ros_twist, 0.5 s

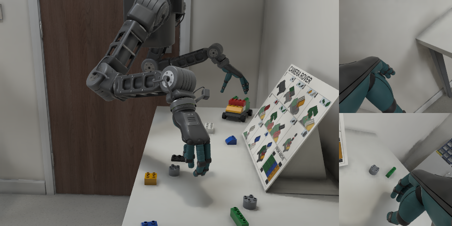R 278 -751 69, -2 -2 -100, 51 -86 1, 31, tips 14 24 125, 24 69 125, 6 70 125, -10 41 66. L 360 232 41, 1 0 -100, -100 0 -1, 96, tips 15 12 123, 21 -106 124, 4 -106 125, -13 -107 122. Base. Camera 359 -1556 449, -17 94 -29, 98 18 1

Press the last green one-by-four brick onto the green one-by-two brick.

right_twist: {linear: {x: 0.155, y: -0.182, z: -0.015}, angular: {x: 0.05, y: -0.02, z: -0.20}}
right_gripper: {position: 0.031}
right_thumb: {thumb_x: 0.000, thumb_y: 0.000, thumb_z: 0.000}
right_index: {index_x: 0.000, index_y: 0.000, index_z: 0.000}
right_middle: {middle_x: 0.000, middle_y: 0.000, middle_z: 0.000}
right_ring: {ring_x: 0.000, ring_y: 0.000, ring_z: 0.000}
left_twist: {linear: {x: 0.000, y: 0.000, z: 0.000}, angular: {x: 0.00, y: 0.00, z: 0.00}}
left_gripper: {position: 0.096}
left_thumb: {thumb_x: 0.000, thumb_y: 0.000, thumb_z: 0.000}
left_index: {index_x: 0.000, index_y: 0.000, index_z: 0.000}
left_middle: {middle_x: 0.000, middle_y: 0.000, middle_z: 0.000}
left_ring: {ring_x: 0.000, ring_y: 0.000, ring_z: 0.000}
cmd_vel: {linear: {x: 0.000, y: 0.000}, angular: {z: 0.000}}
